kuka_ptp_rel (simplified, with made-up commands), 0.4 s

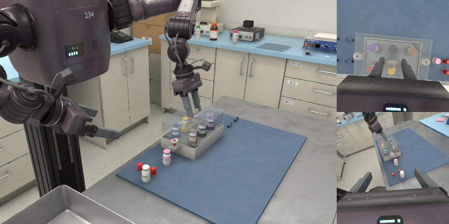R joints -20 59 23 137 -66 20 -120, 352 -143 1072, 19 84 -51, 95 -28 -11, 110. L joints 109 65 -118 135 -70 -19 -24, 401 227 979, 32 0 -95, -1 -100 0, 44. Torso joints 778. Base. Camera 868 -600 1420, -52 74 -43, 82 57 0

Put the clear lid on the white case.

L: PTP_REL {A1 -1.81, A2 -0.40, A3 -0.80, A4 -0.75, A5 1.59, A6 -1.90, A7 -0.78}
L: GRIP(58.5)
